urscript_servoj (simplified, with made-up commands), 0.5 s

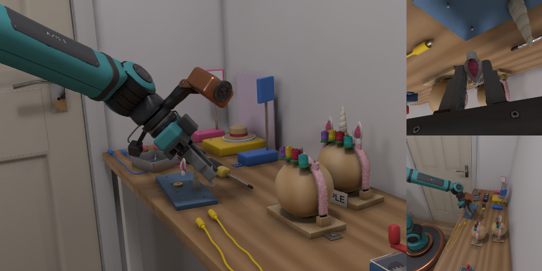R joints -24 -12 127 -46 51 85, 582 94 66, 53 -38 -76, 58 82 0, 21. Base. Camera 130 -716 352, 47 85 -23, 87 -49 -6
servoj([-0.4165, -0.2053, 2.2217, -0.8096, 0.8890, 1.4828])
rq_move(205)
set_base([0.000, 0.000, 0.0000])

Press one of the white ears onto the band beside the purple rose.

servoj([-0.1164, -0.2513, 2.1257, -0.4685, 0.6452, 0.7196])
rq_move(255)
